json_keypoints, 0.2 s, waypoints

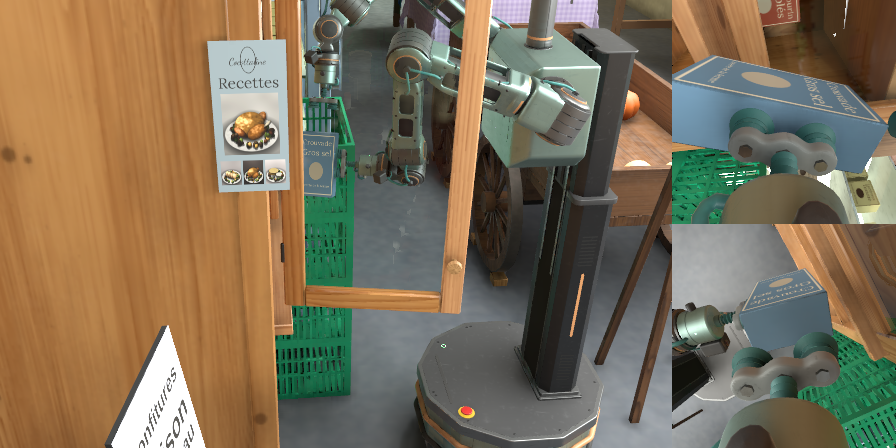R 574 -22 1135, 9 31 -95, 96 -27 1, 40. L 546 33 1009, 97 -26 0, -10 -36 93, 0. Camera 716 1783 1827, -9 -87 -49, -100 9 1
{"right": {"points": [562.5, -59.1, 1248.0, 544.7, -13.5, 1134.4, 602.4, -29.7, 1134.7]}, "left": {"points": [429.6, 64.0, 1008.9, 544.5, 29.3, 1018.5, 546.5, 36.5, 999.9]}}

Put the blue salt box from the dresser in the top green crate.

{"right": {"points": [565.8, -55.0, 1229.5, 566.7, -13.4, 1116.5, 586.0, -18.7, 1116.5]}, "left": {"points": [429.2, 63.9, 1009.2, 544.1, 29.2, 1019.8, 546.2, 36.4, 1001.3]}}
